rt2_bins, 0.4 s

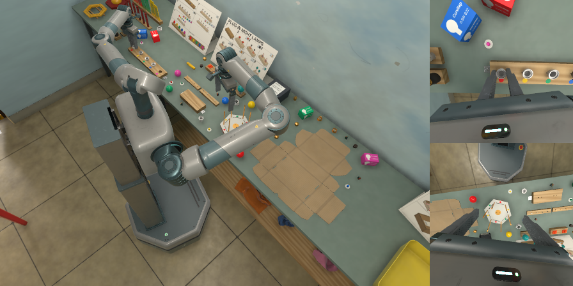R 438 61 296, 0 0 -100, 0 100 0, 128. L 192 941 43, 0 0 -100, 44 -90 0, 29. Base. Camera -2 -732 1364, 23 47 -85, 90 -43 1

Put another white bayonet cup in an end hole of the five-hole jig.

0 128 128 128 128 128 128 0 127 127 125 128 128 133 255 128 128 128
